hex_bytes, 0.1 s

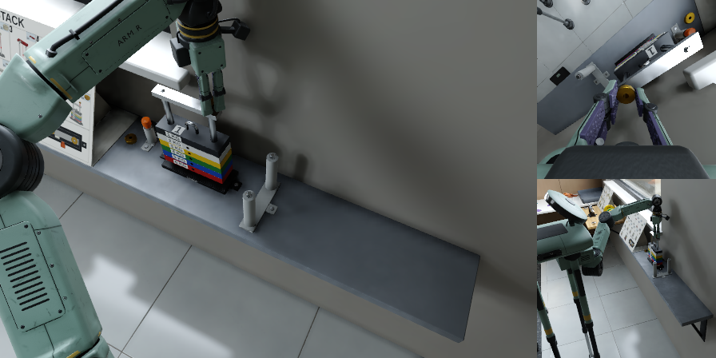R -100 536 550, 0 100 0, -46 0 89, 27. Base. Camera 806, 2 83 56, 100 -2 0

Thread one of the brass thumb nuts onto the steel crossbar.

7FD7FF8197F4808964DA6800800800
